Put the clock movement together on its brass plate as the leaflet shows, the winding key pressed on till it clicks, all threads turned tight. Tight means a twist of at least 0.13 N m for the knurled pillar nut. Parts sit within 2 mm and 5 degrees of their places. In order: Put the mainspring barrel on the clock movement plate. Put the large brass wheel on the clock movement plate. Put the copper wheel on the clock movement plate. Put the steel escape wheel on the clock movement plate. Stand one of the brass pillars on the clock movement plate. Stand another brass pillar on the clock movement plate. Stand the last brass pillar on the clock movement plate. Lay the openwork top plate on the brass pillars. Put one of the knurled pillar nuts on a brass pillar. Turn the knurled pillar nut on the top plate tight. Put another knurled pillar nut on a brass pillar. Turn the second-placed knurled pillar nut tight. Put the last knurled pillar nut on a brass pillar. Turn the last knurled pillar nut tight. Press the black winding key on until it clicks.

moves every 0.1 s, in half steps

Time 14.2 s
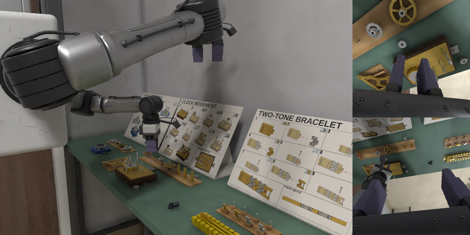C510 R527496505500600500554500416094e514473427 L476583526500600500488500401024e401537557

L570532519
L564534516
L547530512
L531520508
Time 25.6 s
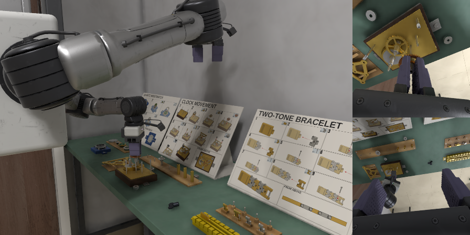C510 R527496505500600500554500416094e514473427 L460581510500600500488500401008e394539558

hold
hold
L500510500
L500522500
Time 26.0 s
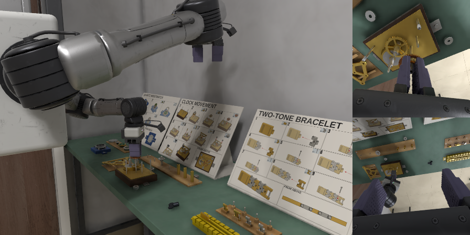C510 R527496505500600500554500416094e514473427 L460582510500600500488500401008e394540558

L500536500
L499544498
L499538498
L500526500500500500510
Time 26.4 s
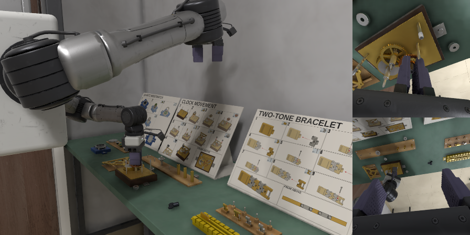C510 R527496505500600500554500416094e514473427 L460590510500600500488500401008e393543556

L500514500500500500507
L500506500
L500502500
hold
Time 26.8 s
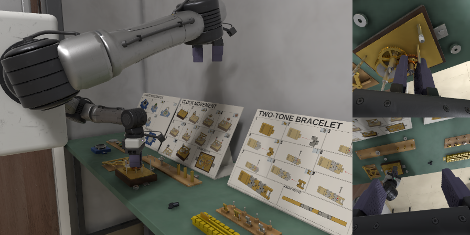C510 R527496505500600500554500416094e514473427 L460592510500600500488500401015e392544556

hold
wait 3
L500490500
L500480500
L500472500
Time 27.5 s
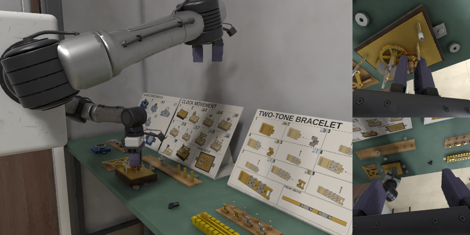C510 R527496505500600500554500416094e514473427 L460590510500600500488500401015e393543556

L500466500
L503460503
L506460510500502500509e506474510
L521474530500504500500
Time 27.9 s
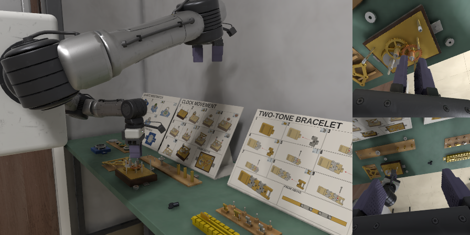C510 R527496504500600500554500416094e514473427 L460582511500600500488500401015e394539558

L533490550500508500500
L546500568500510500500
L554506580500512500500
L555514582500512500500
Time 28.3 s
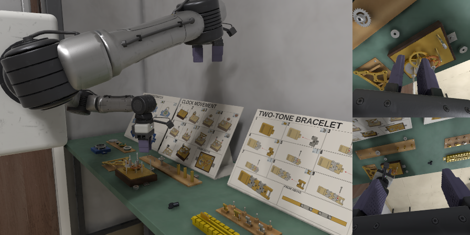C510 R527496504500600500554500416094e514473427 L469581524500600500481500402024e396536559

L551522577500512500500
L548528570500510500500
L541532562502510499500
L532528546502508499500
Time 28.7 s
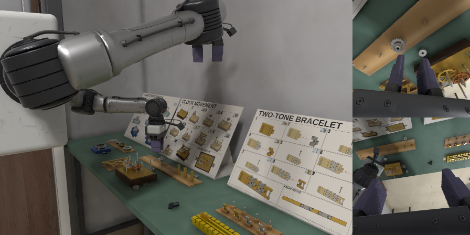C510 R527496505500600500554500416094e514473427 L480587539500600500473500404024e400536558

L522520531
L510510515
hold
hold
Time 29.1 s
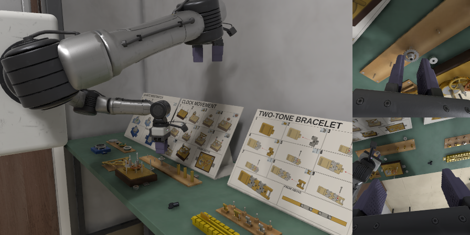C510 R527496505500600500554500416094e514473427 L483589544500600500471500404024e402536557

hold
L500512500
L500524500
L499530498500502500500
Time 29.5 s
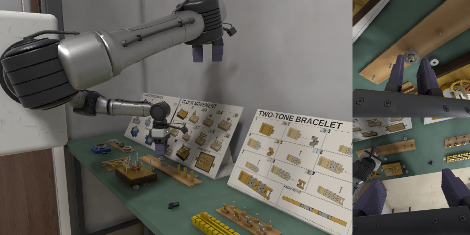C510 R527496505500600500554500416094e514473427 L482592544500600500471500404024e402537557

L499528498500502500476
L500518500
L501508502
hold
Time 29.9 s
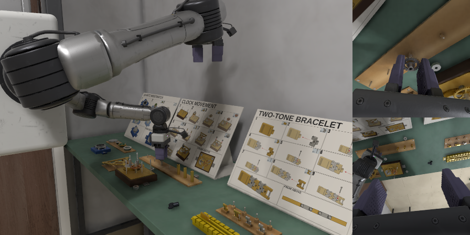C510 R527496505500600500554500416094e514473427 L482596544500600500471500404021e402539556

hold
L499500498
hold
hold
hold
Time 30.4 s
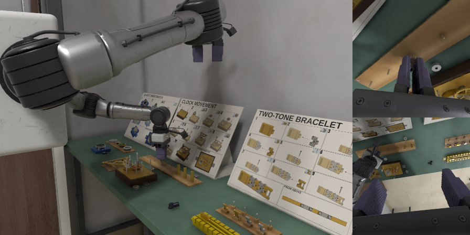C510 R527496505500600500554500416094e514473427 L482596544500600500470500404008e402539556

L500486500
L500472500
L500458500
L499450498e498472513
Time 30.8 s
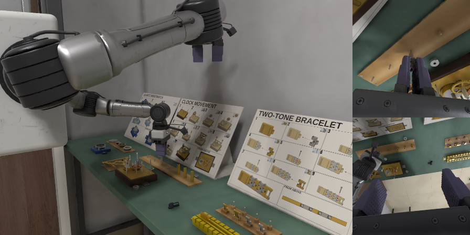C510 R527496505500600500554500416094e514473427 L482591544500600500470500404008e402537557

L493446485
L485448468
L474450443
L466452424
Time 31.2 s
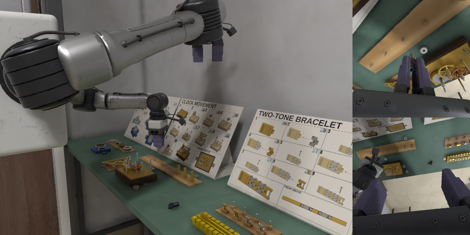C510 R527496505500600500554500416094e514473427 L479579537500600500470500404008e401533559

L459458411
L457466405
L457480405
L461494412
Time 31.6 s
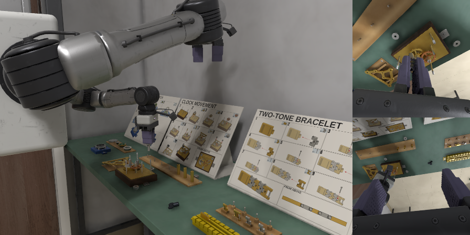C510 R527496505500600500554500416094e514473427 L470572518500600501471501404008e400533559

L471510433
L482524458
L490530479
L498530494
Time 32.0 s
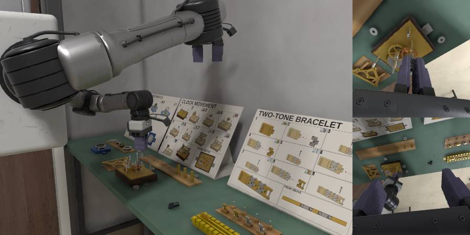C510 R527496504500600500554500416094e514473427 L466575508500600500471500404008e401537557

L500526500
L500518500
L500510500
hold
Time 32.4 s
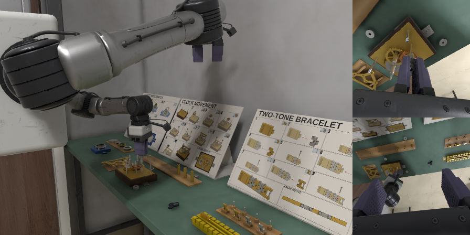C510 R527496505500600500554500416094e514473427 L466580507500600500470500404008e401539557

hold
hold
L500510500
L500522500
L500538500
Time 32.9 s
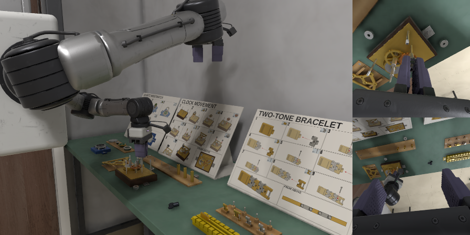C510 R527496505500600500554500416094e514473427 L466582507500600500470500404008e400540556

L500544500
L500538500
L500526500500500500510
L500514500500500500507
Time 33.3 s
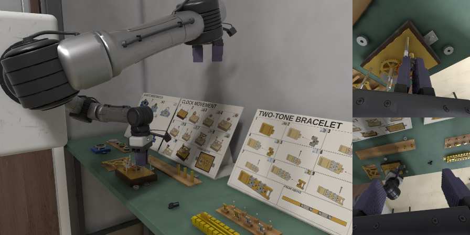C510 R527496504500600500554500416094e514473427 L466590507500600500470500404008e399543555

hold
hold
hold
hold
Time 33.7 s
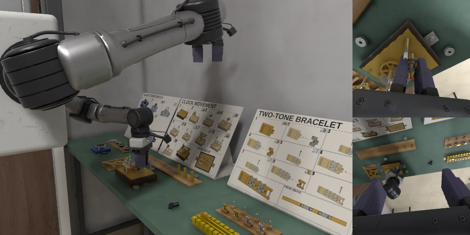C510 R527496505500600500554500416094e514473427 L466591507500600500470500404015e399544555

hold
hold
hold
L500480500
L500460500e505480509
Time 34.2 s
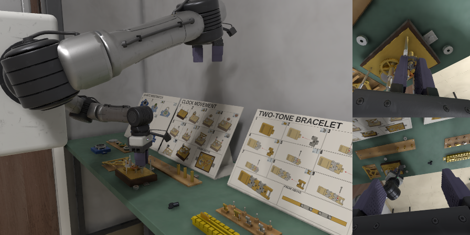C510 R527496504500600500554500416094e514473427 L466588507500600500471500404015e399543555

L504452502500498500500e509474511
L511458504500496500512
L529472506500492500500
L550490512500486500500
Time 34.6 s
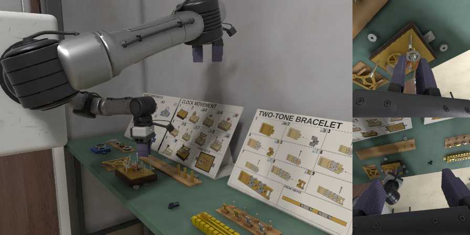C510 R526496505500600500554500416094e514473427 L470581508500600500475500403024e403539556

L574502518500480500500
L588508522500476500500
L588516522500474500500
L579526521502476499500
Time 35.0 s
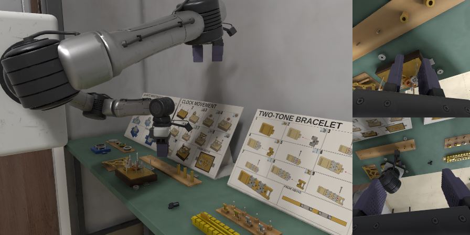C510 R527496505500600500554500416094e514473427 L488583513499600500492500400027e414540551

L571534518500480497500
L563538517500482497500
L547532512500486500500
L531522508500490500500
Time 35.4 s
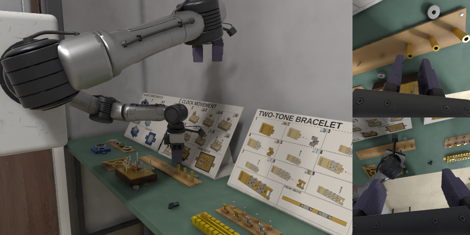C510 R527496505500600500554500416094e514473427 L499589516500600500503500400027e422543545

L515510505
L504504502
hold
hold
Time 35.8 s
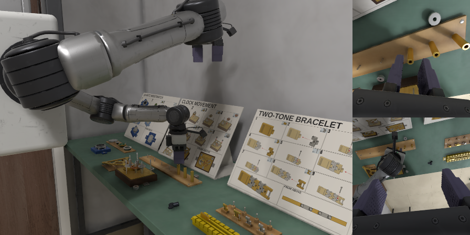C510 R527496505500600500554500416094e514473427 L501591516500600500505500400027e424543544

L498512501
L497524503
L498530501
L500526500500500500473
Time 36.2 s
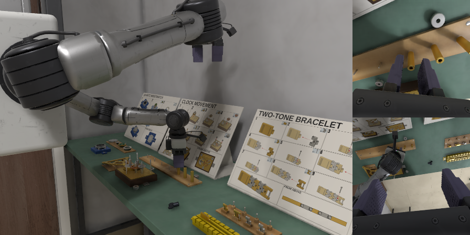C510 R527496505500600500554500416094e514473427 L500596516500600500505500400027e423545544

L500518500
L500508500
hold
hold
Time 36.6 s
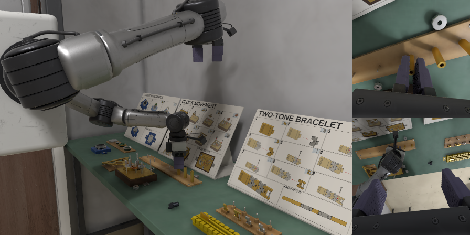C510 R527496505500600500554500416094e514473427 L500597516500600500505500400010e423546543

hold
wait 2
L500486500
L500472500
L500458500e503476513
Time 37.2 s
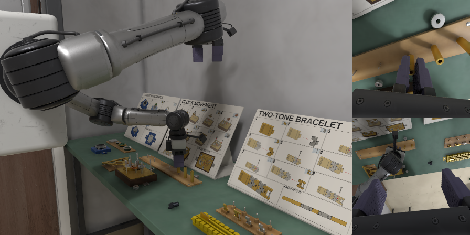C510 R527496505500600500554500416094e514473427 L500594516500600500505500400010e423545544

L497450500
L486444496
L471442491
L446442484
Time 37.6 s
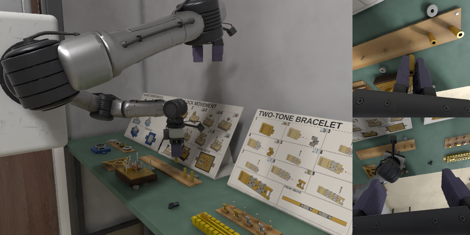C510 R527496505500600500554500416094e514473427 L498584516500600500505500400010e422540547

L426444477
L415458473
L415476473
L431496478
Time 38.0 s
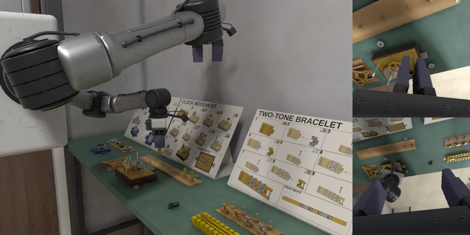C510 R527496505500600500554500416094e514473427 L481574510501600500505500400010e412538553

L451510484
L475522490
L492526497
L500524500
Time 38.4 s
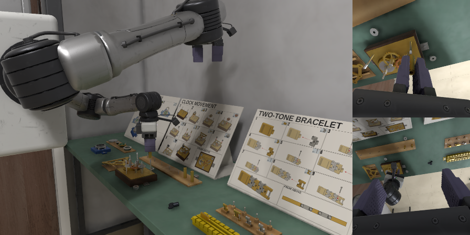C510 R527496504500600500554500416094e514473427 L474577508500600500505500400010e407541554

L501516502
L500510500
hold
hold
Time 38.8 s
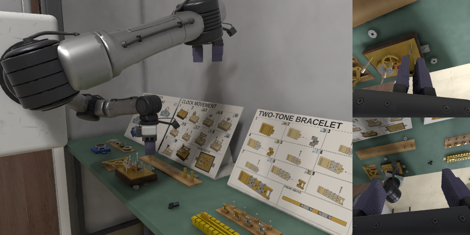C510 R527496505500600500554500416094e514473427 L474580508500600500505500400010e406542554

hold
L500512500
L500526500
L499542498
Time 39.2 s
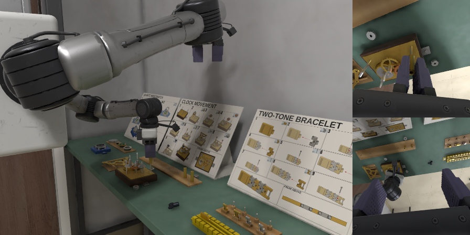C510 R527496505500600500554500416094e514473427 L474583508500600500505500400010e406543553

L499552498
L500546500
L500530500500500500510
L500516500500500500508
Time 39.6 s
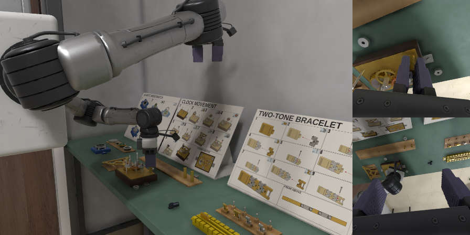C510 R527496505500600500554500416094e514473427 L474592508500600500505500400010e405547552

L500508500
hold
hold
hold
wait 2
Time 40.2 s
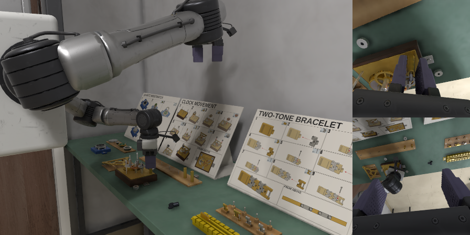C510 R527496505500600500554500416094e514473427 L474592508500600500505500400018e405547551

L500486500e504488505
L500472500
L500460500
L502456499
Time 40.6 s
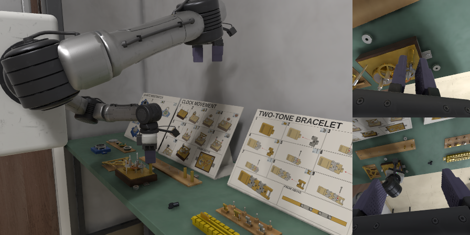C510 R527496505500600500554500416094e514473427 L474586508500600500505500400018e405544553

L510460499500502500500
L524468500500504500509
L551482498500508500500
L577496497500512500500
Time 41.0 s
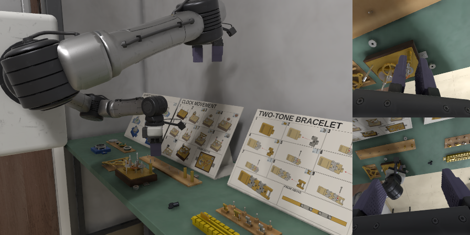C510 R526496505500600500554500416094e514473427 L481581508500600500501500400018e411542552

L590512496500514500500
L591524495500514500500
L581536496502512499500
L572542498502512499500
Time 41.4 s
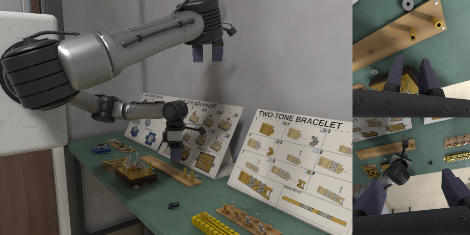C510 R527496505500600500554500416094e514473427 L498585507500600500492500400027e425542544

L554536498
L536524498500506500500
L516512500
L506506500
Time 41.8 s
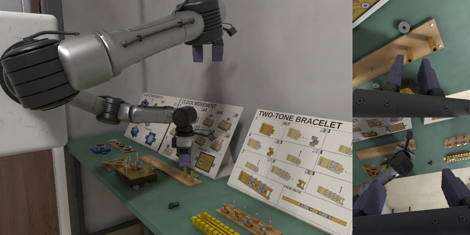C510 R527496505500600500554500416094e514473427 L506591507499600500488500401027e431543539

L500502500
hold
L498502501
L500512503
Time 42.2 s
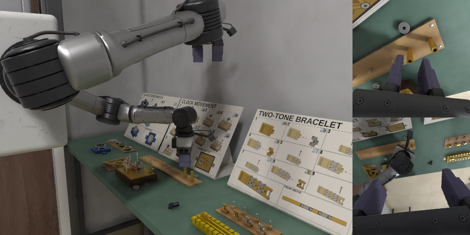C510 R527496505500600500554500416094e514473427 L506591507500600500488500401027e431543539

L500524503
L501528502
L500526500502500499473
L500518500
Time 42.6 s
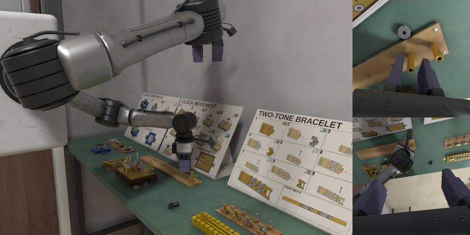C510 R527496505500600500554500416094e514473427 L506597507500600501488501401027e431545538

hold
L500502500
hold
hold
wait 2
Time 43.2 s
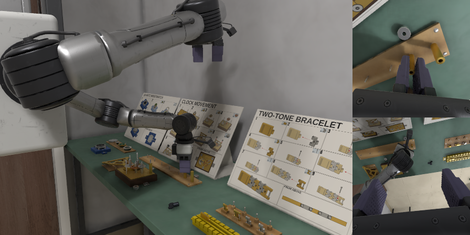C510 R527496505500600500554500416094e514473427 L506597507500600501488501401011e431546538

L500488500
L500472500e502482509
L501456502
L498450501
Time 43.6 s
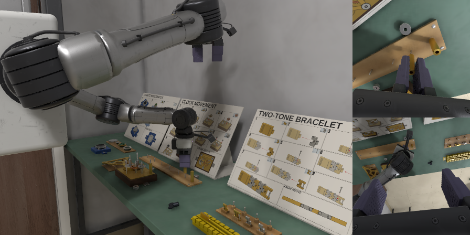C510 R527496505500600500554500416094e514472427 L506591507500600501488501401011e431543539

L484450500
L465454499
L435458501498500501500
L411462501
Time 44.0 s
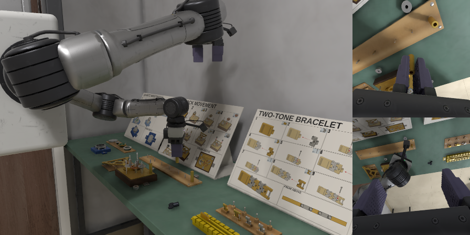C510 R527496504500600500554500416094e514473427 L496581507500600500488500401011e426540545

L398464502
L395466501
L392472501
L389482501e417486538
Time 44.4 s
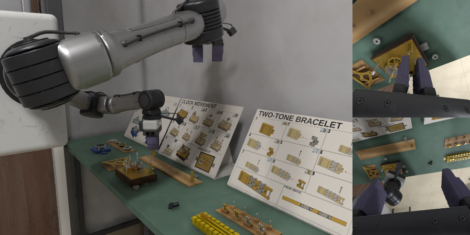C510 R527496505500600500554500416094e514473427 L474574507500600500488500401011e410539554

L388490499
L394498500
L415506500
L439510500
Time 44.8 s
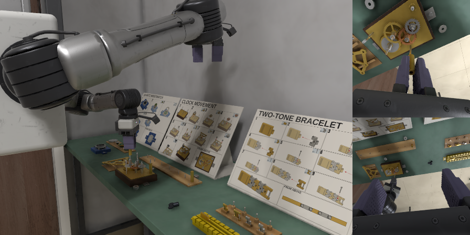C510 R526496505500600500554500416094e514473427 L454574507500600500488500401011e393536559

L467520499500500500500
L489528499
L500526500
L500518500
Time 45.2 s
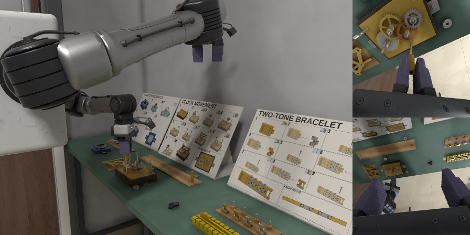C510 R527496504500600500554500416094e514473427 L451579507500600500488500401011e388538559

hold
L500504500
hold
hold
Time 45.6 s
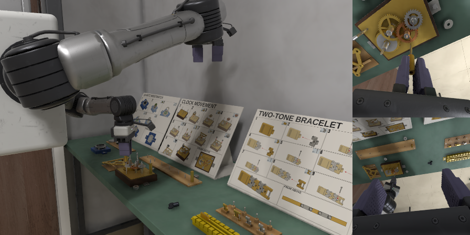C510 R527496505500600500554500416094e514473427 L451580507500600500488500401011e388538559

L500512500
L500526500
L500542500
L500552500
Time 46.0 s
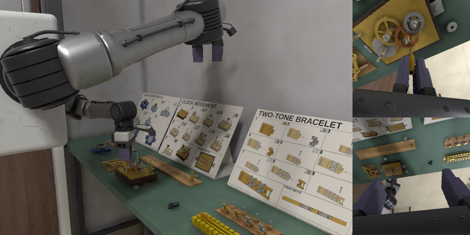C510 R527496505500600500554500416094e514473427 L451586507500600500488500401011e387541558

L500546500
L500530500500500500510
L500516500500500500508
hold
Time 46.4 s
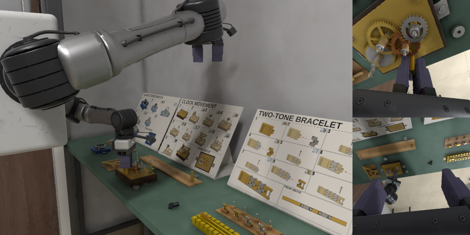C510 R527496505500600500554500416094e514473427 L451592507500600500488500401011e386544557

hold
hold
hold
hold
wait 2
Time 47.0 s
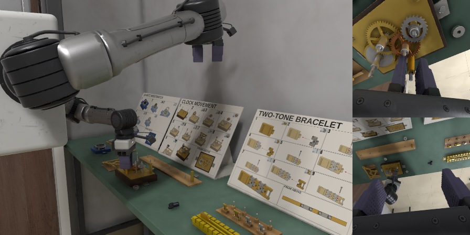C510 R527496505500600500554500416094e514473427 L451592507500600500488500401019e386544557

hold
L500488500
L500474500
L500462500
